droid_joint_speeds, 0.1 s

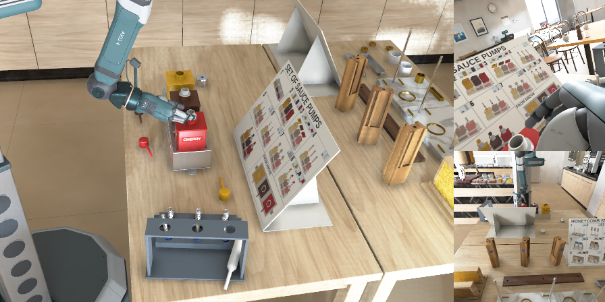R joints 47 92 112 -91 72, 393 -299 974, 87 -9 -49, -10 -99 0, 27, tips 15 18 124, 15 76 125, 6 43 74. Torso joints 967. Base. Camera -292 -1109 1723, 56 53 -64, 72 -69 7

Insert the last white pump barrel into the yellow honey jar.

[0.08, -0.10, 0.26, -0.18, -0.02, 0.74, -0.001, 0.019, 0.000, 0.002, -0.025, 0.001, 0.000, 0.000, 0.000, 0.000, 0.000, 0.000, 0.00]
